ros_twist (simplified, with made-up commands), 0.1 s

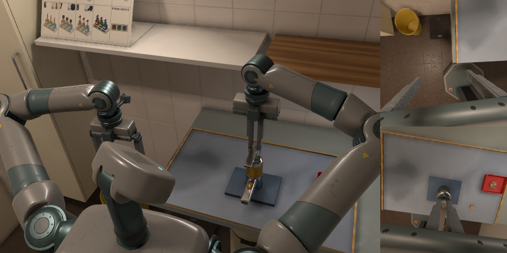R 531 -178 216, 0 0 -100, -9 -100 0, 15. L 401 227 175, 0 0 -100, 0 -100 0, 128. Camera -311 -288 965, 73 28 -62, 29 -95 -8

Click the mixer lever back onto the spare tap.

right_twist: {linear: {x: 0.000, y: 0.000, z: 0.000}, angular: {x: 0.00, y: 0.00, z: 0.00}}
right_gripper: {position: 0.000}
left_twist: {linear: {x: 0.000, y: 0.000, z: 0.000}, angular: {x: 0.00, y: 0.00, z: 0.00}}
left_gripper: {position: 0.128}
